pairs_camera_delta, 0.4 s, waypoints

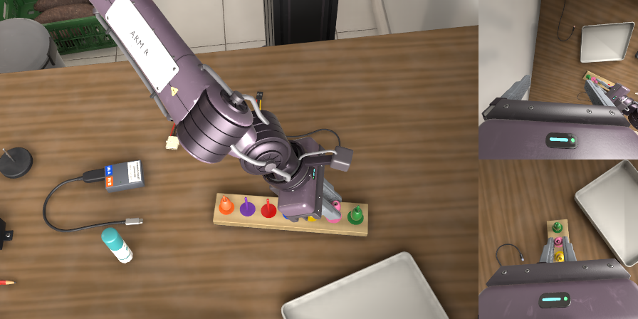R 144 71 879, 56 45 69, -13 88 -46, 17. L 356 -2 633, 8 48 88, -97 24 -4, 110. Camera 873, -8 -48 -87

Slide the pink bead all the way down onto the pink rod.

R: position x=+2 y=+9 z=+18 rotation rx=-0.1 ry=+0.0 rz=+0.0 grip=-17 | L: position x=+0 y=+0 z=+0
